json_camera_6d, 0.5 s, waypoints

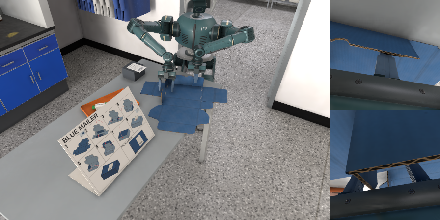R 6 -131 1594, -8 97 21, 99 10 -12, 70. L 200 -190 1602, 0 79 62, 98 11 -13, 0. Base. Camera 964, 0 -76 -66
{"right": {"position": [0.006, -0.131, 1.594], "rotation": [0.141, -0.201, 0.969, 0.987, 0.103, -0.122], "gripper": 0.070}, "left": {"position": [0.200, -0.190, 1.602], "rotation": [0.173, -0.607, 0.776, 0.985, 0.108, -0.135], "gripper": 0.000}, "base": [0.000, 0.000, 0.000]}

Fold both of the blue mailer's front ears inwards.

{"right": {"position": [0.004, -0.124, 1.601], "rotation": [0.143, -0.189, 0.972, 0.986, 0.107, -0.124], "gripper": 0.070}, "left": {"position": [0.236, -0.166, 1.573], "rotation": [0.175, -0.610, 0.773, 0.985, 0.110, -0.135], "gripper": 0.000}, "base": [0.000, 0.000, 0.000]}
